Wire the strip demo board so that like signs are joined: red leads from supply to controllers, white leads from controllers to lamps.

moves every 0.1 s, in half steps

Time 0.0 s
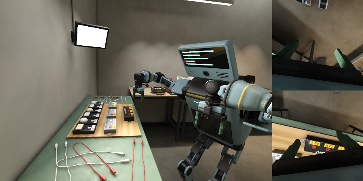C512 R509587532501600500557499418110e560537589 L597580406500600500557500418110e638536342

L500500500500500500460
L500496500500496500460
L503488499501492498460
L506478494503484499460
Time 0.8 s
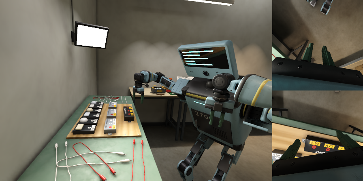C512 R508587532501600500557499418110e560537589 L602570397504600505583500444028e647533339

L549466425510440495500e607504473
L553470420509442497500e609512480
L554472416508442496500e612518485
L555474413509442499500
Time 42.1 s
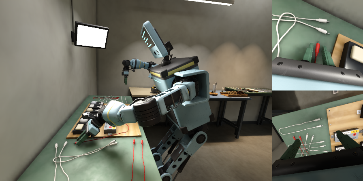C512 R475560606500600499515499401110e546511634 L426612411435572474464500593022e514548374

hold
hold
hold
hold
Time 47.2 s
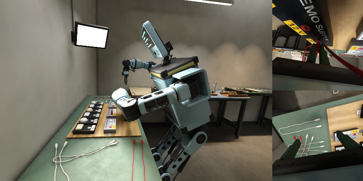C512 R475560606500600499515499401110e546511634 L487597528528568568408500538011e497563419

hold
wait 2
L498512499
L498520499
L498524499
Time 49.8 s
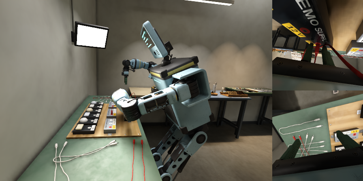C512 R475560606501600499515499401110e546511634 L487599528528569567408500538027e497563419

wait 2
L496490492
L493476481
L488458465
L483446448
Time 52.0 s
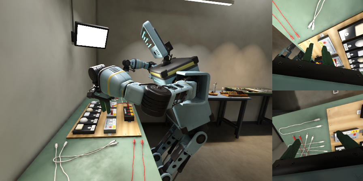C512 R475560606500600499515499401110e546511634 L464569417514597521418499557027e521533365

L473508353473512519500e542484467
L472512357472514521500
L472516357472514522500
L470522356471514524500
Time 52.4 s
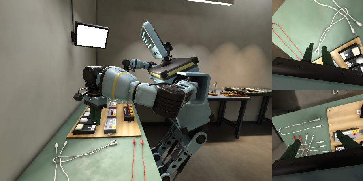C512 R475560606500600499515499401110e546512634 L458571382498600498425500566027e530531358

L469538360473514527500
L471550369473514527500
L474568391475512526500
L476580417478512522500e531522487
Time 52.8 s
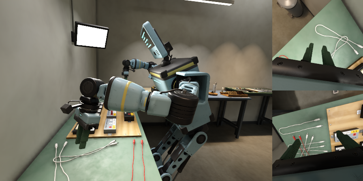C512 R475560606500600499515499401110e546512634 L452581355479596481432500573027e539535353

L483582448487508515500
L487570475493504508500
L492554491
L497530497
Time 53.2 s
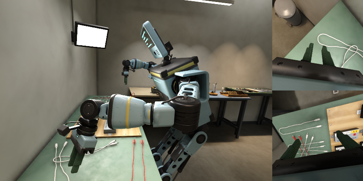C512 R475560606501600499515499401110e546511634 L450596347472593475435501576027e541539352

L500514500
L500506500
hold
hold
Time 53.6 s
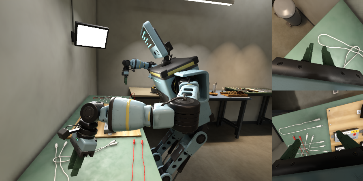C512 R475560606501600499515499401110e546511634 L450597347472593475435500576027e541540353

L491508495500502500494
L481522488502504501500
L476542484502510501500
L474558483499512502500
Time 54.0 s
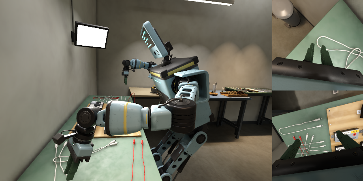C512 R475560606501600499515499401110e546511634 L447601345471593477437500578021e539541354

L481558488499508502500
L490548493
L497532497
L498520499500500500500
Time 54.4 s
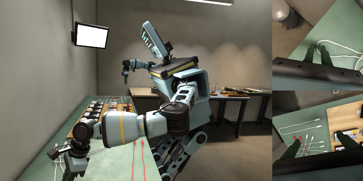C512 R475560606501600499515499401110e546511634 L444613343469593478441499581021e536546356

hold
L500502500
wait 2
L500504500500500500479
hold
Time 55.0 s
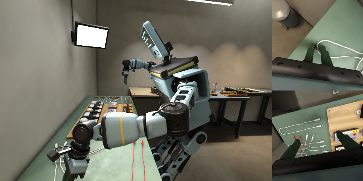C512 R475560606500600499515499401110e546511634 L444613343470593478441500581018e536546356

hold
hold
hold
hold
hold
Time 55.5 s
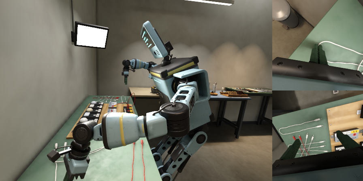C512 R475560606500600499515499401110e546511634 L444613342470593477441500580002e536546356

L499492502
L501480496
L511458480
L520438469
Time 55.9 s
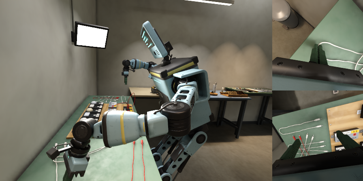C512 R474560606501600499515499401110e546511634 L445609341470593478441500581002e537544355

L532416453499500502500
L540402441497500503500
L545396432496500507500e552456475
L542396436495500509500
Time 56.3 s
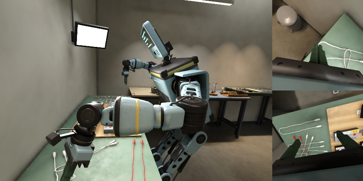C512 R475560606501600499515499401110e546511634 L453589329467591476441499581002e547537350

L537390445493500510500
L525386462490500512500
L493398508489500513500
L463416557488500517500
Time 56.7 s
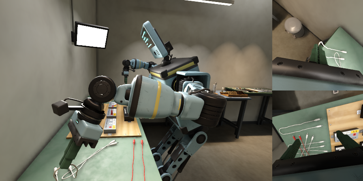C512 R475560606500600499515499401110e546511634 L458568321460587471441499581002e555531348

L440440590489500515500
L434456601489500513500
L431462604489500513500
L434458603489498513500e431486526
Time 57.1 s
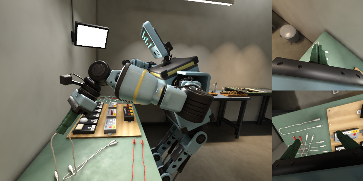C512 R475560606501600500515499401110e546511634 L445556340451579465441499581002e545530351

L437446598492498512500e431478531
L441432592492500512500e430474536
L450414578492502512500e435468538
L459400563493500510500e444462539
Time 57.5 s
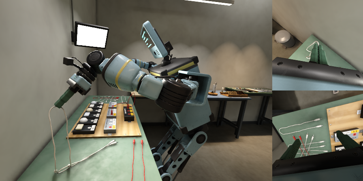C512 R475560606500600500515499401110e546511634 L432543361444572459441499581002e530524358

L476392536493500508500e461456531
L490394518494500506500e475454526
L499408502
L503430497499500502500
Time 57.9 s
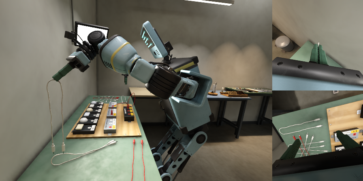C512 R475559606500600500515499401110e546511634 L428518368440566456441500580002e524515364

L501458496
L501472496
L501486498
hold
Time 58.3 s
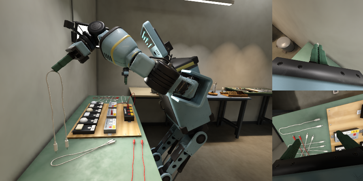C512 R475560606501600499515499401110e546511634 L428511367440566456441499581002e523512366

hold
hold
hold
hold
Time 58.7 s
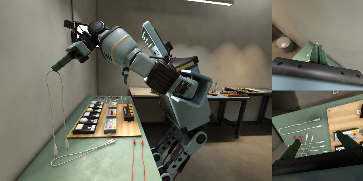C512 R475560606501600499515499401110e546511634 L428511367439566456441500581002e523512366

hold
hold
hold
hold
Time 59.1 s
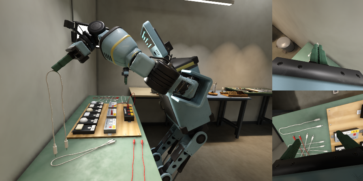C512 R475560606501600499515499401110e546511634 L428511367439566456441500581002e523512366

hold
hold
hold
hold
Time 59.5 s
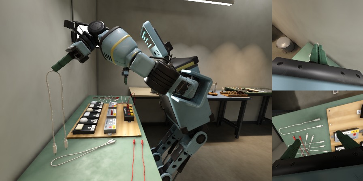C512 R475560606501600499515499401110e546511634 L428511367439566456441500581002e523512366

hold
hold
hold
hold
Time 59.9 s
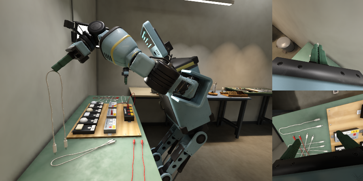C512 R475560606501600499515499401110e546511634 L428511367440566456441500581002e523512366

hold
hold
hold
hold
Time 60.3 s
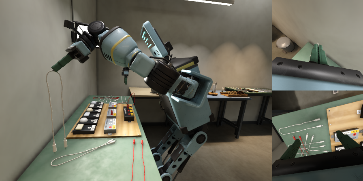C512 R475560606501600499515499401110e546511634 L428511367439566456441500581002e523512366

hold
hold
hold
hold
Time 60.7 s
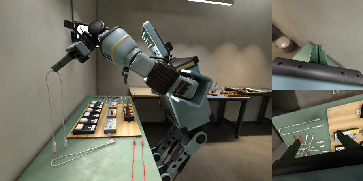C512 R475560606501600499515499401110e546511634 L428511367439566456441500581002e523512366

hold
hold
hold
hold
hold
